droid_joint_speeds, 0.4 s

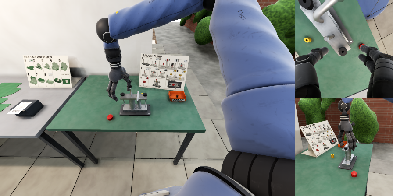R joints 121 25 -116 111 -70 24 52, 695 -69 170, -4 0 -100, -52 86 2, 95, tips 0 -59 177, 15 58 178, -15 58 178. Torso joints 607. Camera 135 -34 609, 69 -26 -67, -36 -93 0

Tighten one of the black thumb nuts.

[0.15, -0.20, -0.03, 0.14, -0.02, -0.10, 0.09, 0.00, 0.000, -0.062, 0.000, 0.000, 0.051, -0.001, 0.000, 0.055, -0.001, 0.000]
